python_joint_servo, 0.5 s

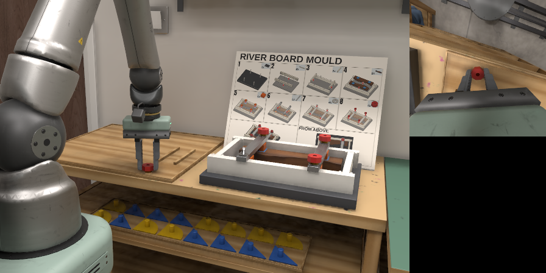R joints 14 23 18 127 -14 32 -7, 436 11 27, 0 0 -100, -36 93 0, 28. Torso joints 472. Base. Camera -430 -472 375, 90 35 -27, 36 -93 2
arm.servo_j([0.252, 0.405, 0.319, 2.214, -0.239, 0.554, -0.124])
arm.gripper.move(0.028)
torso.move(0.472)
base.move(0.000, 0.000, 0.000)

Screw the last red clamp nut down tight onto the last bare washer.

arm.servo_j([0.410, 0.317, 0.413, 2.182, -0.203, 0.677, -0.476])
arm.gripper.move(0.000)
